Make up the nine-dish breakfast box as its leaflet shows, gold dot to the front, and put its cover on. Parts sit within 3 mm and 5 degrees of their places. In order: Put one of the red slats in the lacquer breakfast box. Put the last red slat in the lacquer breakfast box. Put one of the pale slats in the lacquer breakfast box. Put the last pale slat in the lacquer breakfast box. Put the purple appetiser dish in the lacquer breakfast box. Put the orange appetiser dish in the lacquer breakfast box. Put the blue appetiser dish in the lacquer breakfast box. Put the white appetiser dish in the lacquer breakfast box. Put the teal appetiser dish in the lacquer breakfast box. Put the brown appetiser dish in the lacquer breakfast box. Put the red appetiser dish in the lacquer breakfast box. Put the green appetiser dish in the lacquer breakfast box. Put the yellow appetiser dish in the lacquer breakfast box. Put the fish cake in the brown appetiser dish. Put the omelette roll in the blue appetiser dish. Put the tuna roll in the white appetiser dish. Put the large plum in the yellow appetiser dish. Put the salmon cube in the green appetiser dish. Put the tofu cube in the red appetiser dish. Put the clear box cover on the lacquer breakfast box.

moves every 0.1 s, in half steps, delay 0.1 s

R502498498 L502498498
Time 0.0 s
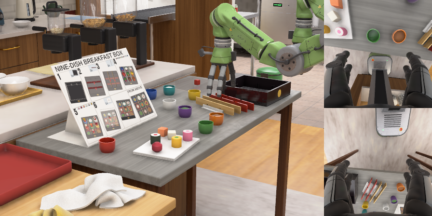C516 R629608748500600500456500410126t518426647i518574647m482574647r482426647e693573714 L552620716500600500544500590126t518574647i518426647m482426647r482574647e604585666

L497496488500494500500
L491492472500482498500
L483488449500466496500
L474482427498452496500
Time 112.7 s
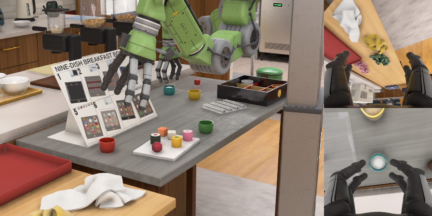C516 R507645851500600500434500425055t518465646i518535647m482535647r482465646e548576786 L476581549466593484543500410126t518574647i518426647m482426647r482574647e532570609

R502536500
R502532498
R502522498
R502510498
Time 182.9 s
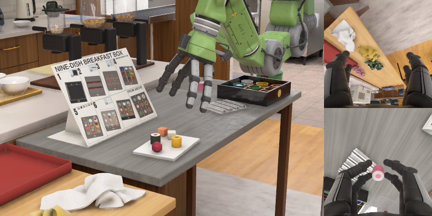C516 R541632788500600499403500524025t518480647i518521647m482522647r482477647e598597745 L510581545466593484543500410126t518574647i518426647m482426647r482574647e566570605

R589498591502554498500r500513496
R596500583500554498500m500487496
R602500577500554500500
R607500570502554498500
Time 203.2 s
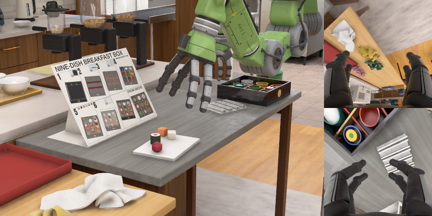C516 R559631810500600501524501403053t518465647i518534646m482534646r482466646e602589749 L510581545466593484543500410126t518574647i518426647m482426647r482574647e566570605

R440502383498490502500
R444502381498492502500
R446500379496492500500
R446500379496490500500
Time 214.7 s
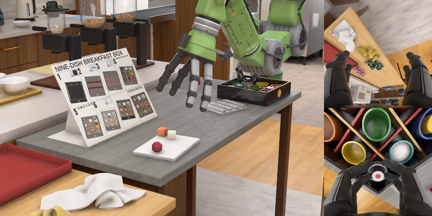C516 R599647864500600500401500484018t518482645i518515644m482522646r482477646e609581788 L510581545466593484543500410126t518574647i518426647m482426647r482574647e566570605

hold
Rt500496501i500505501m500497499r500503499
Rt500489502i500513502m500505500r500495500
Rt500485501i500518502m500511500r500490500
Rt500488501i500515501m500512500r500489500
Rt500493500m500509500
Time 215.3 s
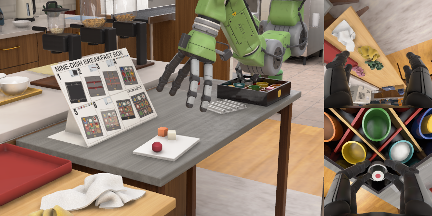C516 R599647864500600500401500484037t518473646i518525646m482526646r482473646e609581788 L510581545466593484543500410126t518574647i518426647m482426647r482574647e566570605

Ri500504500m500504500r500496500
Rm500504500
Rr500497500
Rm500504500
hold
Rr500496500
Rm500505501r500496501
R500496500
R500482500m500505501r500496501
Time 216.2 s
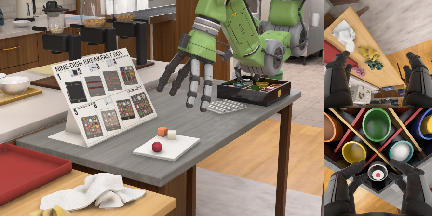C516 R599647864500600500401500484052t518466647i518534646m482533646r482467646e609581788 L510581545466593484543500410126t518574647i518426647m482426647r482574647e566570605

R500464498
R496442492m500501500r500500499
R487428479500496500500m500498499r500502499
R465444450498486500500
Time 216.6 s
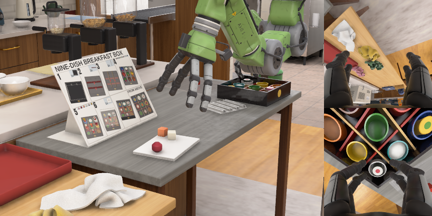C516 R598638863500600501401500484053t518466647i518534646m482537647r482464647e609581786 L510581546466593484543500410126t518574647i518426647m482426647r482574647e566570605

R442470421498478500500m500498500r500501500
R429488404498474500500
R425496400498474500500
R425500400498472500500
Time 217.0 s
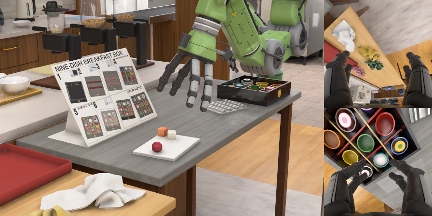C516 R586631847500600501405500469053t518466647i518534646m482535647r482465646e604588772 L510581545466593484543500410126t518574647i518426647m482426647r482574647e566570605

R427500400498472500500
R427500402498472500500
R425502402496472500500
R425502402496472500500
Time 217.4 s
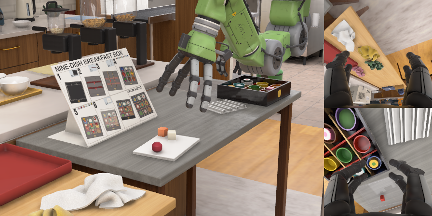C516 R570631826500600501413501450053t518466647i518534646m482535647r482465646e601592758 L510581545466593484543500410126t518574647i518426647m482426647r482574647e566570605

R425500402498474500500
R425500400498474502500
R427502400498472502500
R433502396498472500500
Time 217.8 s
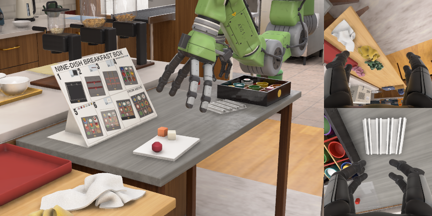C516 R554631806500600501424501435053t518466647i518534646m482535647r482465646e600594748 L510581545466593484543500410126t518574647i518426647m482426647r482574647e566570605

R439500393498472500500
R450500389498472502500
R456500388498472502500
R460500384498472500500
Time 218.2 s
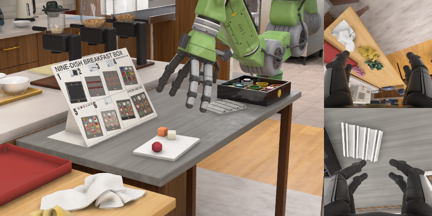C516 R542631786500600501437501422053t518466647i518534646m482535647r482465646e600595741 L510581545466593484543500410126t518574647i518426647m482426647r482574647e566570605

R462500384498472500500
R462500384496474502500
R462500382496474502500
R464500382498472500500
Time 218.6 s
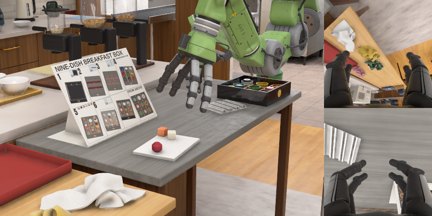C516 R534631761500600501454501411053t518466647i518534646m482535647r482465646e601596735 L510581545466593484543500410126t518574647i518426647m482426647r482574647e566570605

R464500384498472500500
R462500384498472502500
R462500384498472502500
R462500384498474500500
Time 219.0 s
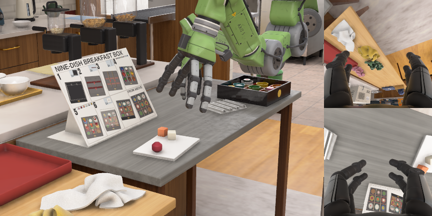C516 R525632737500600501473501404053t518466647i518534646m482535647r482465646e597596730 L510581545466593484543500410126t518574647i518426647m482426647r482574647e566570605

R462498384496474500500
R462498384496472502500
R462498384498472502500
R462498384498472502500
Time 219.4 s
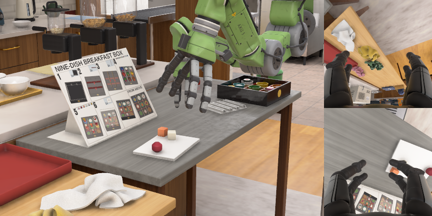C516 R516632712500600501492501400053t518466647i518534646m482535647r482465646e588595724 L510581545466593484543500410126t518574647i518426647m482426647r482574647e566570605

R462498384498472500500
R462498384498474500500
R462498384498474502500
R462498386498472502500
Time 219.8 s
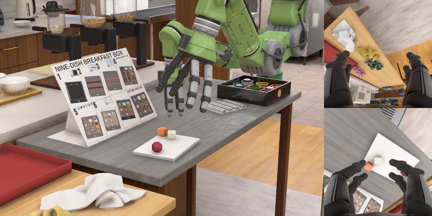C516 R508632687501600501512501401053t518466647i518534646m482535647r482465646e576591713 L510581545466593484543500410126t518574647i518426647m482426647r482574647e566570605

R464500392498474502500
R472518414496480502500
R481536441496486504500
R492540470
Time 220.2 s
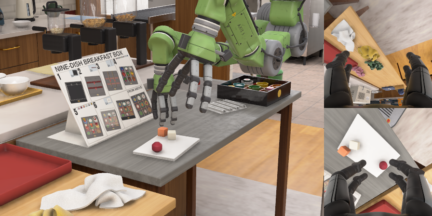C516 R500633665501600501529501404053t518466647i518534646m482535647r482465646e566583701 L510581545466593484543500410126t518574647i518426647m482426647r482574647e566570606

R498532492498498502500
R502518500
hold
Re504484500
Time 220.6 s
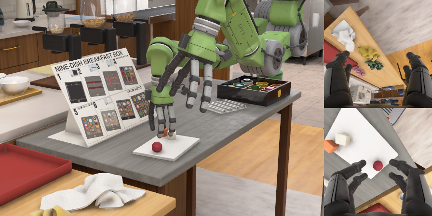C516 R498640661501600500532500405053t518466647i518534646m482535647r482465646e565582699 L510581545466593484543500410126t518574647i518426647m482426647r482574647e566570606

hold
Re502480502
Re502480502
R504500504
R504498506
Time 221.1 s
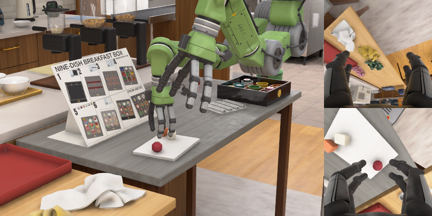C516 R498640661500600500532500405053t518466647i518534646m482535647r482465646e565582699 L510581545466593484543500410126t518574647i518426647m482426647r482574647e566570606

R502498504
hold
hold
Re502482500
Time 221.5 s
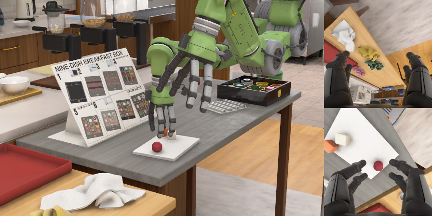C516 R498641661500600500532500405053t518466647i518534646m482535647r482465646e566582700 L510581545466593484543500410126t518574647i518426647m482426647r482574647e566570606

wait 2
R504512502t500501500m500499500r500501500
R506526502t500506499i500491499m500490498r500509499
R506538500t500502500i500498500m500498500r500502500
R504540500t500504499i500494499m500494499r500506499
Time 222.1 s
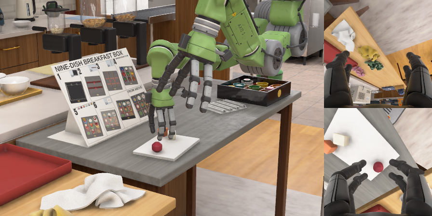C516 R499644662501600500532500405050t518467646i518533646m482533647r482467646e566583700 L510581545466593484543500410126t518574647i518426647m482426647r482574647e566570606

R504536502t500512497i500484496m500485496r500516496
R502524502t500501501i500501501m500500501r500500501
R502512502t500498501m500504501
Rm500509502r500491502
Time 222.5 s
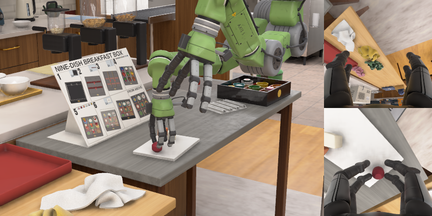C516 R499651662501600500532500405033t518475646i518523645m482524645r482476645e566583700 L510581545466593484543500410126t518574647i518426647m482426647r482574647e566570606

hold
hold
Rt500502500i500496500m500497500r500503500
Rt500508500i500494500m500491500r500509500
Rt500510500m500490500r500510500
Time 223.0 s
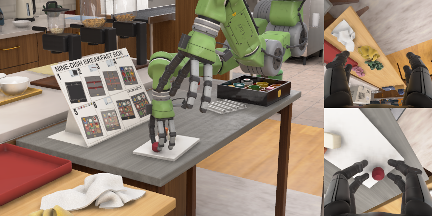C516 R499652662500600500532500405042t518471646i518529647m482529646r482471646e566583700 L510581545466593484543500410126t518574647i518426647m482426647r482574647e566570606

Rt500505500i500494500m500495500r500505500
Ri500498500
Rt500502499i500494498m500495498r500505498
Rt500505498i500492497m500492497r500508497
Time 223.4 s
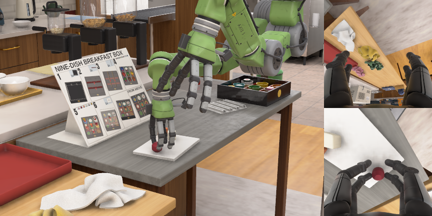C516 R499652662500600500532500405029t518478646i518523647m482523647r482477647e566583700 L510581545466593484543500410126t518574647i518426647m482426647r482574647e566570606

Rm500492498r500508498
Rt500504499i500495499m500492498r500508498
hold
Rt500501500
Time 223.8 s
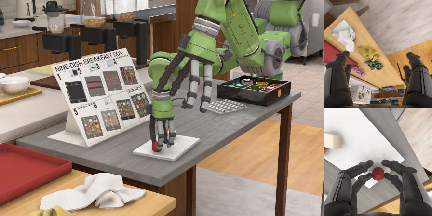C516 R499652662500600500532500405016t518484645i518515644m482522646r482478646e566583700 L510581545466593484543500410126t518574647i518426647m482426647r482574647e566570606

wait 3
R504480500
R504460500
R504436502
R505422510500502500500
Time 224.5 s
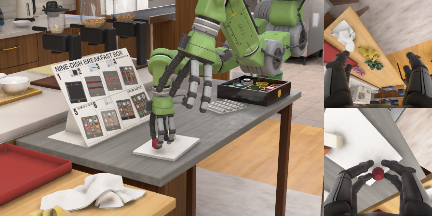C516 R499648661500600500532500405015t518484645i518515644m482522646r482478646e566583700 L510581545466593484543500410126t518574647i518426647m482426647r482574647e566570606

R514424537500510500500
R527440567500522500500
R537466596500532498500
R542488612502538498500
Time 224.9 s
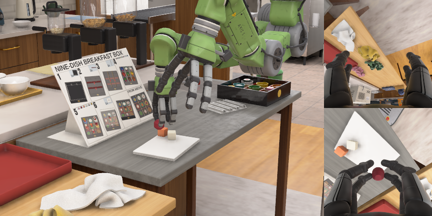C516 R502632671499600499522499402015t518484645i518515644m482522646r482478646e572588707 L510581545466593484543500410126t518574647i518426647m482426647r482574647e566570606

R546498619502540498500
R546500619502540498500
R544502618502540498500
R542502618502540498500
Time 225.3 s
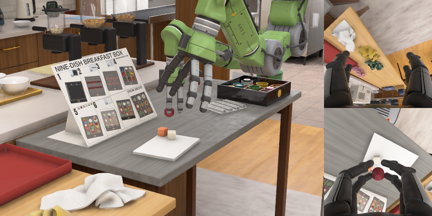C516 R510631693499600499497499400015t518484645i518515644m482522646r482478646e581593716 L510581545466593484543500410126t518574647i518426647m482426647r482574647e566570605

R542502618502540498500
R544502618500540498500
R544502620500540498500
R542500620502540498500
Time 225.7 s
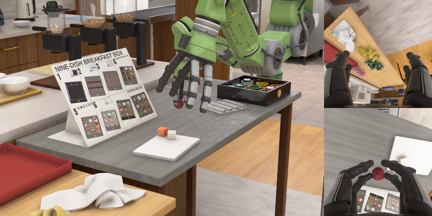C516 R519631717499600499468499405015t518484645i518515644m482522646r482478646e591597726 L510581545466593484543500410126t518574647i518426647m482426647r482574647e566570605

R540500620502540498500
R540502620502540498500
R542502620502540498500
R542500620502540498500
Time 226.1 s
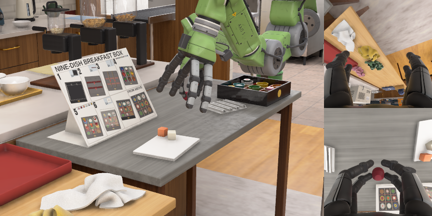C516 R527631742499600499442499418015t518484645i518515644m482522646r482478646e599597731 L510581545466593484543500410126t518574647i518426647m482426647r482574647e566570605

R542500622502540498500
R542502622502540498500
R542500622502540498500
R542500622502540498500
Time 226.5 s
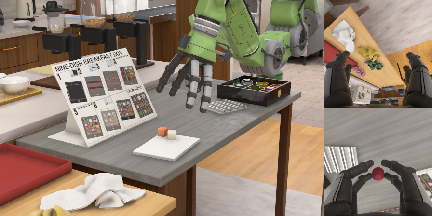C516 R536631767500600499421499438015t518484645i518515644m482522646r482478646e600597736 L510581545466593484543500410126t518574647i518426647m482426647r482574647e566570605

R550500619502542500500
R560500613502542500500
R573500606502540498500
R583500598502540498500
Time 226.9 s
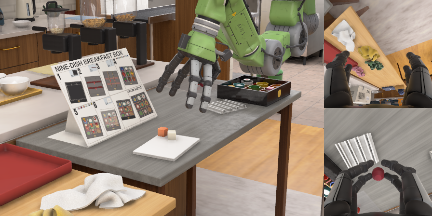C516 R547631794499600499405499468015t518484645i518515644m482522646r482478646e600596746 L510581545466593484543500410126t518574647i518426647m482426647r482574647e566570605

R591500591502540498500
R594498585502540500500
R596500583502542500500
R598500585502542498500
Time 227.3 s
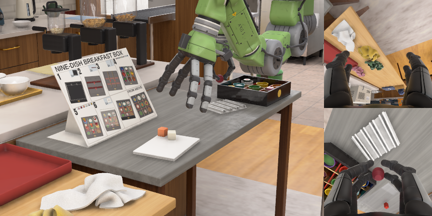C516 R563631811499600499400499493015t518484645i518515644m482522646r482478646e602596751 L510581545466593484543500410126t518574647i518426647m482426647r482574647e566570605

R598500585500540498500
R596500585500538498500
R598500587502540498500
R598498585502540498500
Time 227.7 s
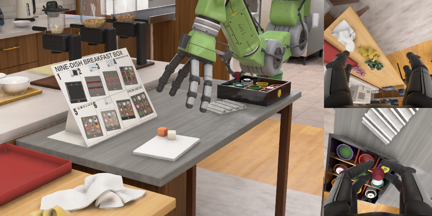C516 R586632831500600499403500525015t518484645i518515644m482522646r482478646e607594764 L510581545466593484543500410126t518574647i518426647m482426647r482574647e566570605

R596498585502540498500
R592500581502538498500
R579508568502532500500
R561518553502524500500
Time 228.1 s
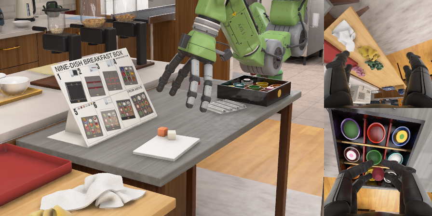C516 R605632849500600499414500551015t518484645i518515644m482522646r482478646e613590777 L510581545466593484543500410126t518574647i518426647m482426647r482574647e566570605

R536526532502514498500
R515528511502506498500
R504518500
hold
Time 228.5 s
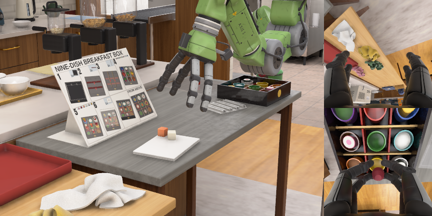C516 R611637855500600499419501559015t518484645i518515644m482522646r482478646e615589779 L510581546466593484543500410126t518574647i518426647m482426647r482574647e566570605

hold
hold
hold
hold
hold
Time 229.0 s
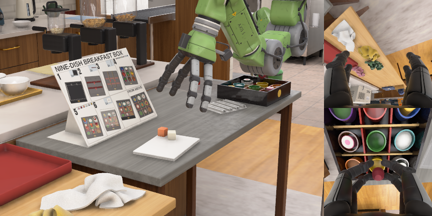C516 R611638854500600500419500559015t518484645i518515644m482522646r482478646e615589779 L510581545466593484543500410126t518574647i518426647m482426647r482574647e566570605

R500498496
hold
hold
hold
R502512496
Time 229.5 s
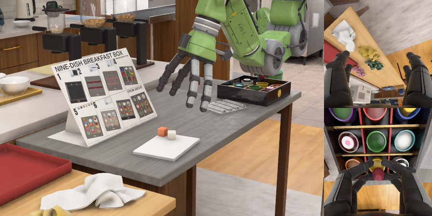C516 R611638854500600500419500559015t518484645i518515644m482522646r482478646e615589779 L510581545466593484543500410126t518574647i518426647m482426647r482574647e566570605

R504524494
R504532494
R502532496
R502528496
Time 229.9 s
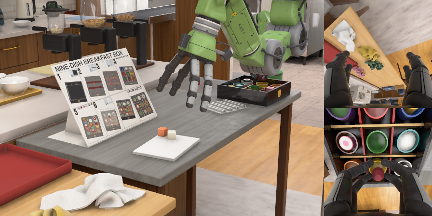C516 R612643853500600499419501559015t518484645i518515644m482522646r482478646e615590777 L510581545466593484543500410126t518574647i518426647m482426647r482574647e566570605

R500518498
hold
R502502500
hold
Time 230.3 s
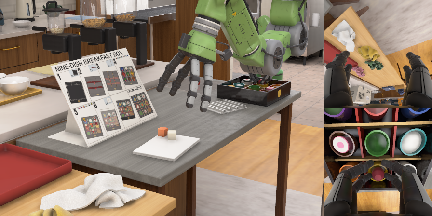C516 R611647853500600499419501559015t518484645i518515644m482522646r482478646e615591777 L510581545466593484543500410126t518574647i518426647m482426647r482574647e566570605

hold
R500496498
R500496496
hold
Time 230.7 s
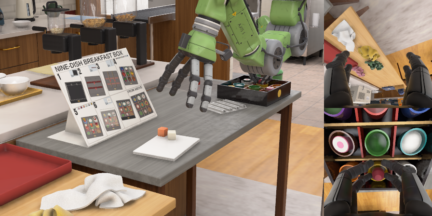C516 R611646853500600500419500559015t518484645i518515644m482522646r482478646e615591777 L510581545466593484543500410126t518574647i518426647m482426647r482574647e566570605

R502500498
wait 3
Rt500498501i500501501m500494499r500506499
Rt500492502i500509502m500501500r500498500
Rt500485502i500516502m500510501r500490501
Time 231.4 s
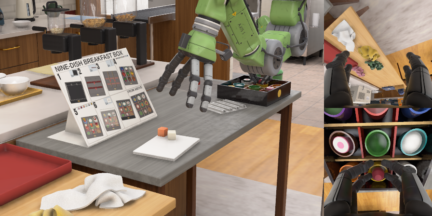C516 R612647853500600500419500559017t518483645i518515645m482522646r482478646e615591777 L510581545466593484543500410126t518574647i518426647m482426647r482574647e566570605

Rt500484501i500518501m500512500r500488500
Rm500511500r500489500
Ri500507500r500494500
hold
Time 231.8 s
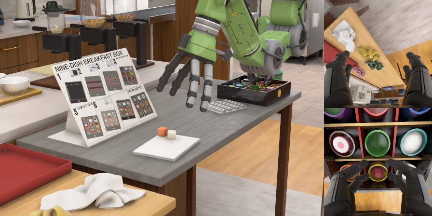C516 R612647853500600500419500559051t518466647i518533646m482533646r482467646e615591777 L510581545466593484543500410126t518574647i518426647m482426647r482574647e566570605

hold
hold
hold
R502480498
R500460498
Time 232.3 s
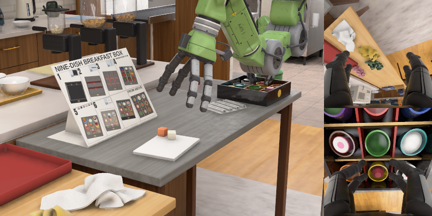C516 R612645853500600500419500559053t518466646i518534646m482535646r482466647e615591777 L510581545466593484543500410126t518574647i518426647m482426647r482574647e566570605

R494436492500494502500
R485426479500482500500
R458444452500454500500
R432474424498428500500
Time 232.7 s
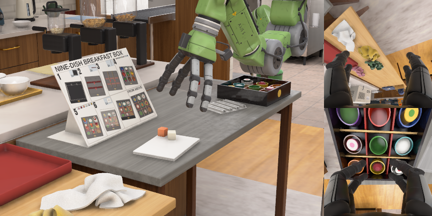C516 R609633850500600501414500551053t518466646i518534646m482535646r482466647e614590776 L510581546466593484543500410126t518574647i518426647m482426647r482574647e566570605

R419494410498414500500
R417498410498410500500
R416500412498408500500
R418502416498410500500
